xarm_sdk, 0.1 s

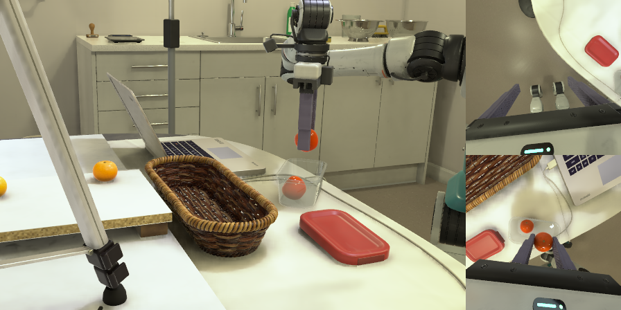R 269 -447 853, 0 0 -100, -99 -13 0, 46. L 441 -1 998, 0 0 -100, 0 -100 0, 128. Camera 1368 -150 1135, -89 -37 -27, -39 92 3
right.set_servo_cartesian([269.5, -447.2, 853.0, -179.9, 0.1, -82.4])
right.set_gripper_position(304)
left.set_servo_cartesian([440.5, -1.1, 998.2, 180.0, 0.0, 0.1])
left.set_gripper_position(850)

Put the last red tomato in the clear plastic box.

right.set_servo_cartesian([269.5, -447.3, 837.0, -179.9, 0.1, -82.4])
right.set_gripper_position(287)
left.set_servo_cartesian([440.6, -1.1, 998.2, 180.0, 0.0, 0.1])
